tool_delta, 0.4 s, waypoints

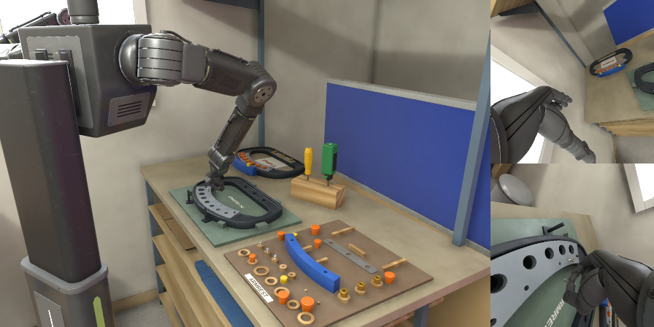R -106 551 1279, 29 92 24, -65 1 76, 0, tips 15 32 90, 16 44 91, 6 37 54, -8 35 49, -18 34 44. L -523 121 1420, 1 100 0, -54 0 -84, 81, tips 13 10 103, 18 -89 104, 3 -90 105, -11 -90 102, -24 -88 86. Base. Camera 609, -1 33 94, 100 2 0

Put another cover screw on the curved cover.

R508524496505482513501t500502499i500497498m500500500r500500500l500500500 L501500500 B500500500
